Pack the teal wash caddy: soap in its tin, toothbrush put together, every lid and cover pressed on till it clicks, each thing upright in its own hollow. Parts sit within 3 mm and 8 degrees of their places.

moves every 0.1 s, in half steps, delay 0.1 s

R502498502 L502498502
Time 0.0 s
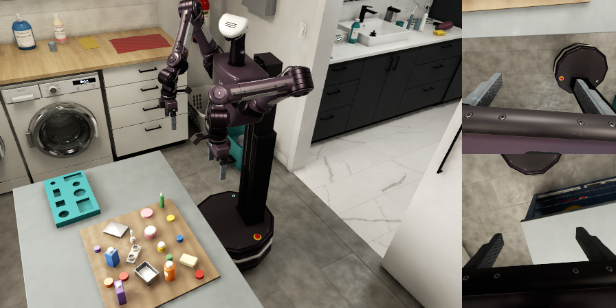C537 R442727602500600500538500408110e460621673 L498717510500600500462500592110e567639541

R502496502 L502496502
R502488502e499490496 L501488504e496490497
R501478504e499478496 L501476504e496478497
R501468504e499468496 L501466504e496466497
R501460504e498462498 L502458502e496460497
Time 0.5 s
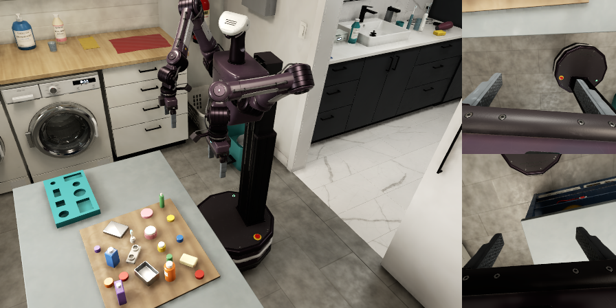C537 R442723602500600500538500408110e461617674 L498713510500600500462500592110e567635541

R500450502e500458498 L502450502e496456499
R500446502e504458501 L501446504e496454501
R502452502e502460500 L501452504e496458499
R502462502e499462496 L502460502e496462497
R502462502e499462496 L502462502e496462497
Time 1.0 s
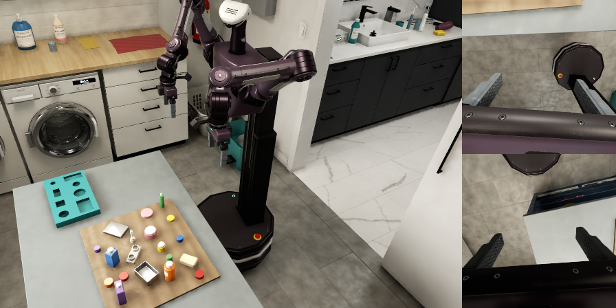C537 R442710602500600500538500408110e461605674 L498700510500600500462500592110e567623542

R502458502e498462498 L500460502e496460497
R501460504e498462498 L502460502e496460497
R501460504e499462496 L501458504e496460497
R501462504e499462496 L501460504e496462497
R502460502e499462496 L501460504e496462497
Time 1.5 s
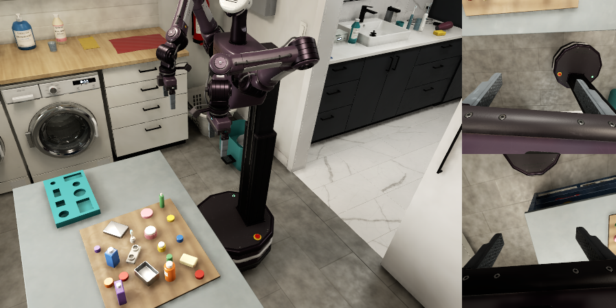C537 R442699602500600500538500408110e461594674 L498689510500600500462500592110e567612542

R502462502e499462496 L502462502e496462497
R502462502e499462496 L502460502e496462497
R501460504e499462496 L501460504e496462497
R501460504e499462496 L501460504e496460497
R501460504e499462496 L501460504e496460497
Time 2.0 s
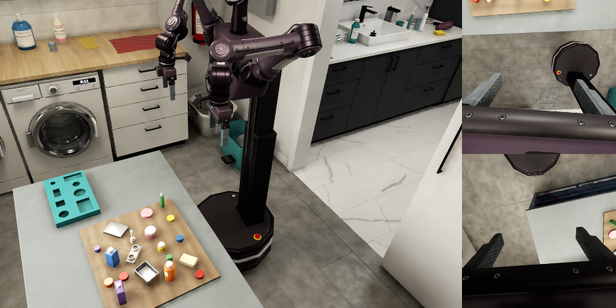C537 R442688602500600500538500408110e461583674 L498678510500600500462500592110e567601542

R501462504e499462496 L502460502e496460497
R500460502e499462496 L502458502e496460497
R500458502e499462496 L501458504e496460497
R501464504e497462494 L501464504e497462495
R501474504e495466491 L501474504e499468492
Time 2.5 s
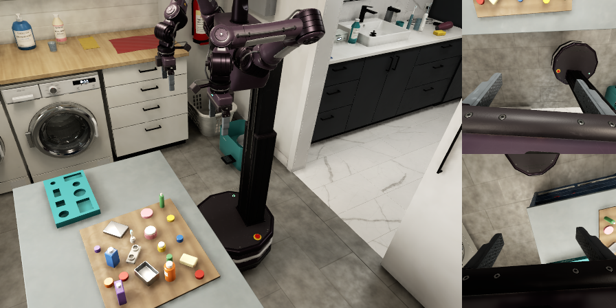C537 R442677602500600500538500408110e461572674 L498667510500600500462500592110e567590542

R502486502e495480491 L502484502e497480494
hold
hold
R501496504 L501496504
hold
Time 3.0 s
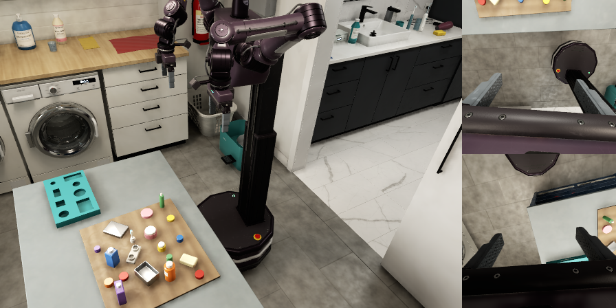C537 R442676602500600500538500408110e460570673 L498666510500600500462500592110e567588541

hold
B501501503
B503507513
B506517529
B509526545
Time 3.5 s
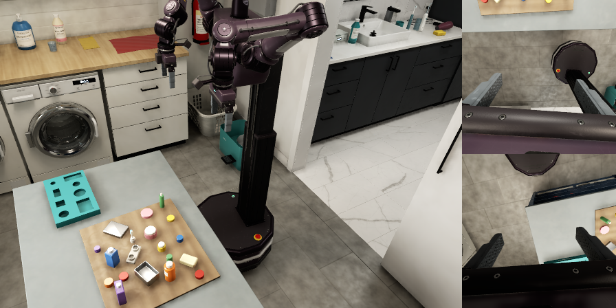C537 R444675597500600500542499409110e459570667 L504665507500600500458501591110e571587539

B511533557
B513537564
B513537565
B512535561
B510530553
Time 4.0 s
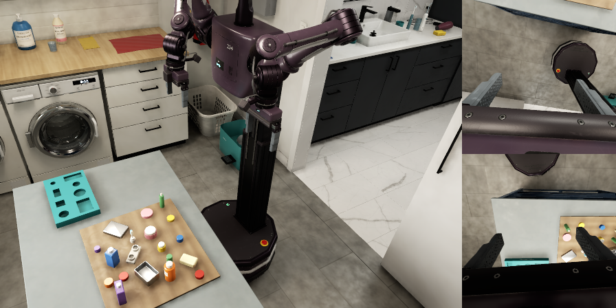C537 R461676555500600501562501422110e458570630 L540667482500600501438499578110e597588533

B507523541
B504513524
B503505510
B505505512
B511512527
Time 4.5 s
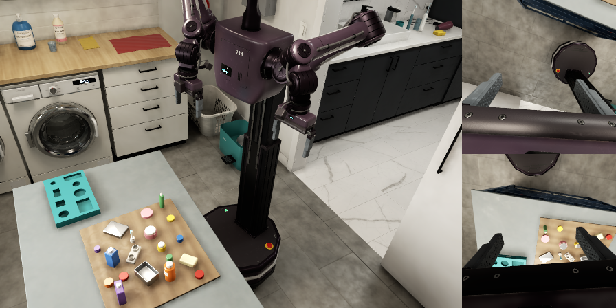C537 R469675543500600500570500428110e460570616 L555665479500600500430500572110e608587532

B518520543
B523526555
B525531563
B525532565
B524529561
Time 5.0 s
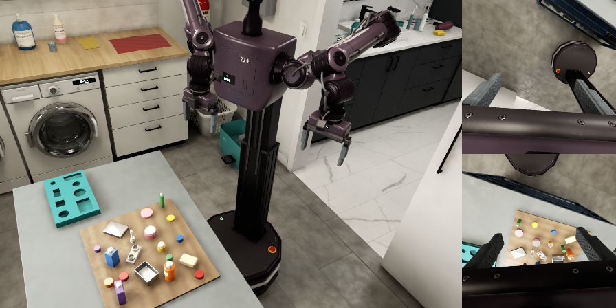C537 R488676510500600501583501444110e464570581 L586666465500600501417500556110e625588530

B521525553
B515519541
B509511524
B504504510
B506503512
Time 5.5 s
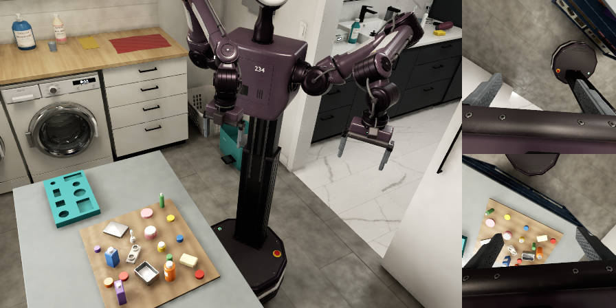C537 R503675495500600500590500456110e469569562 L606666463500600500410500544110e636588533

B514507527
B524512543
B530516555
B534519563
B535521565
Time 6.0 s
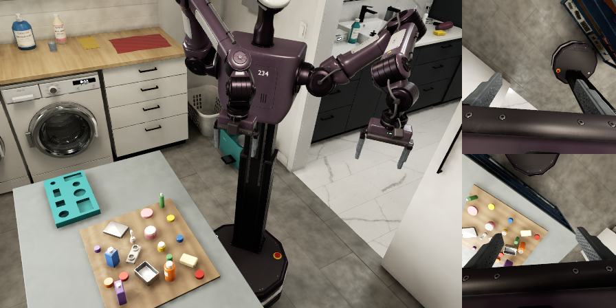C537 R519676475500600500596500472110e475570534 L625666461500600500404500528110e644587534

B533520562
B528516554
B521512542
B513507526
B505503510
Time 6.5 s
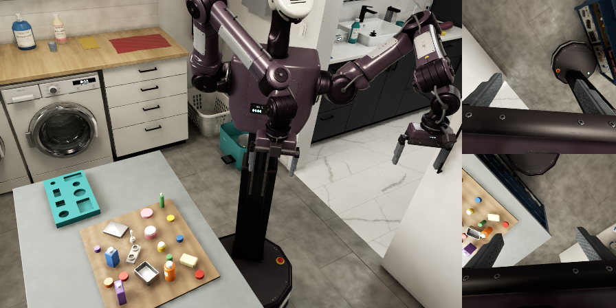C537 R541676458499600500599501490110e486569509 L649666464500600500401500510110e653588540

hold
hold
hold
hold
hold
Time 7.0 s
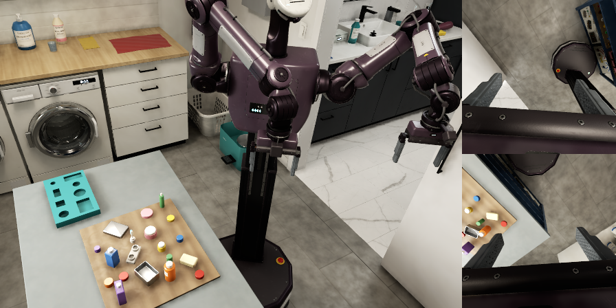C537 R540675458500600500600500490110e486570508 L648665464500600500401500510110e653587539

hold
hold
hold
hold
R499500504
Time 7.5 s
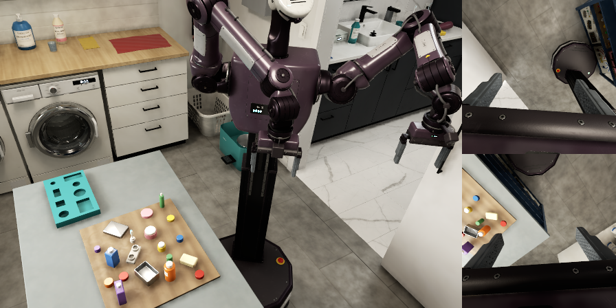C537 R541675458500600500600500490110e487570508 L648666464500600500400500510110e653587539

R503502505502502498500 L500500502
R507506505503502496500
R511508508503502494500
R514510512505504495500
R518510515505506493500
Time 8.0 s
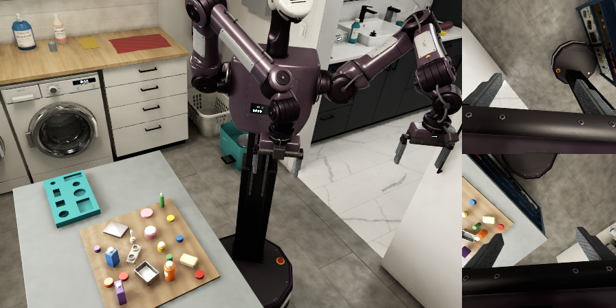C537 R543677459503600503599498488110e486571506 L649666464500600500400500510110e653588539

R522512517507508491500
R526516520510508489500
R529516520510510487500
R533516523512512486500 L498498502
R537516525514512486500
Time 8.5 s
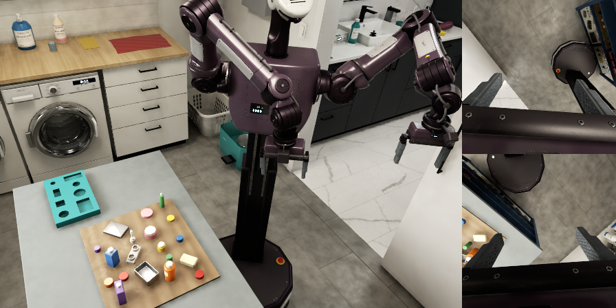C537 R552682464514598512597488478110e482576497 L649666464500600500400500510110e653588539

R541514528516514484500
R544514530517516482500e478542453
R546512531519520482500e476546452
R546508531523522483500e478548455
R548504531525522481500e478552457
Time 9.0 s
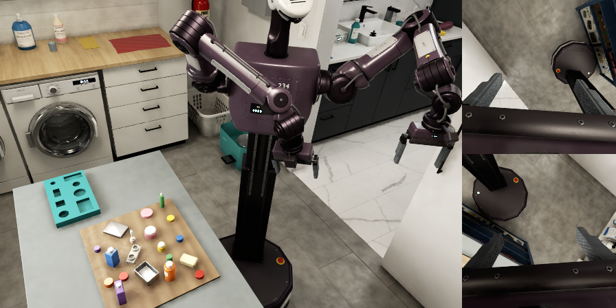C537 R565686472532591525589480459110e477587485 L649666464500600500400500510110e653588539

R550500531527524480500e476558456
R550498529529528482500e476564458
R549494527531530482500e475570460
R547488523535530481500
R546484517537532481500
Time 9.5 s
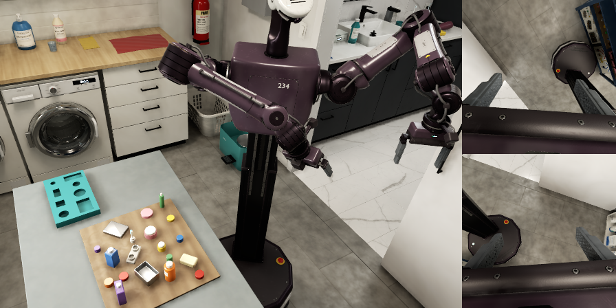C537 R580685479556574538570482431110e470605474 L649666464500600500400500510110e653587539

R545482512541534481500e478586473
R542480506543536484500e471590478
R536480499547536484500e474592484
R531476492549536485500e471594490
R528470488551538483500e470596498
